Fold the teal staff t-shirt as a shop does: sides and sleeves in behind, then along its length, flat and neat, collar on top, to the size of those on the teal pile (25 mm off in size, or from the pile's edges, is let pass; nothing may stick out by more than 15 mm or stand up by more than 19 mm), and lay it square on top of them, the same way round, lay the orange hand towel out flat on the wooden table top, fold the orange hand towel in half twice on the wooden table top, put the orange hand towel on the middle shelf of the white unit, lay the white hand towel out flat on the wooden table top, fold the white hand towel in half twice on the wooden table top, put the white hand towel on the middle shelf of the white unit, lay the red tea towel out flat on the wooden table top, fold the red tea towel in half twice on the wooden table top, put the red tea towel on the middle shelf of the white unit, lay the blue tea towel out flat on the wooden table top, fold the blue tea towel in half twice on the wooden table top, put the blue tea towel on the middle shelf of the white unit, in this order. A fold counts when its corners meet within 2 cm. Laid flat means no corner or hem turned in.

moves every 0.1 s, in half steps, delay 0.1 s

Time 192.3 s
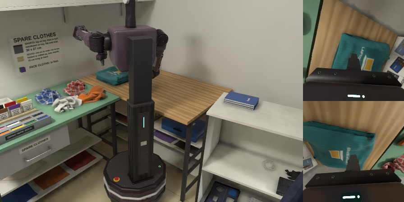C525 R444676795472593524458511410000e511663722 L401677810499594533538470587000e381590717

R572482554499490493500 L536484532502488496500
R558486545499492496500 L530488524502492496500
R538490528 L519492515500494497500
R515496511 L508494506501498499500
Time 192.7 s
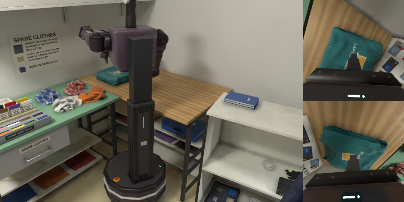C525 R455674804473594522463512408000e510663724 L407675815499594533532469589000e389590722

R503498500
hold
hold
hold
